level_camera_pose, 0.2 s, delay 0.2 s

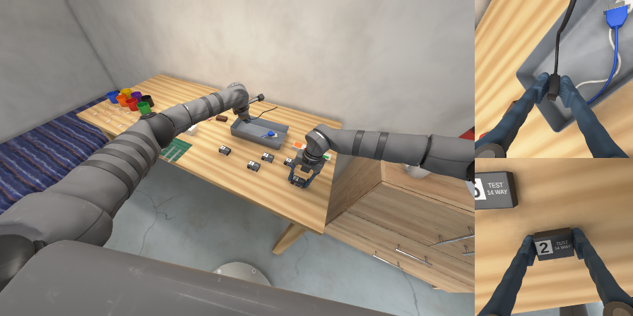R 274 604 384, 0 100 0, 85 0 -52, 54. L 54 516 722, 22 81 54, 17 51 -84, 14. Camera 1423, 0 76 65, 100 0 0
R568651346500600500585500448054 L513629431522581554517551416014

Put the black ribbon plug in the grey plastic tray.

R568651346500600500585500448044 L513645437507580559504559419000
